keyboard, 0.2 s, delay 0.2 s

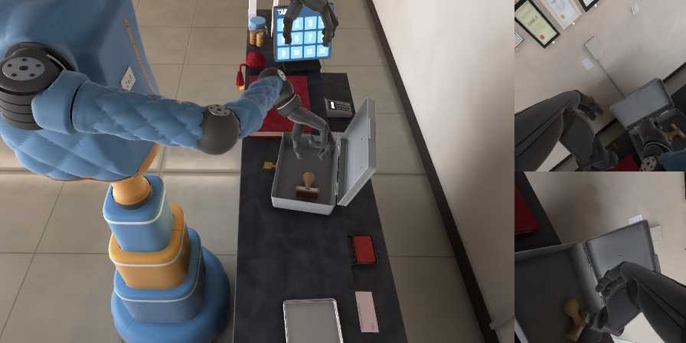R 148 778 720, 4 86 -51, 100 0 7, 40, tips 17 18 123, 26 75 125, 6 75 125, -13 40 67. L 118 499 824, 4 100 -1, -100 4 5, 70, tips 17 -3 124, 27 -89 125, 6 -90 125, -16 -89 121. Camera 881, 0 76 64, 100 0 0

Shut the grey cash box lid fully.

R> a14 r30 s31 i3 e1 L> d32 f24 s19 e1 l2 x18 index 1 -1 0
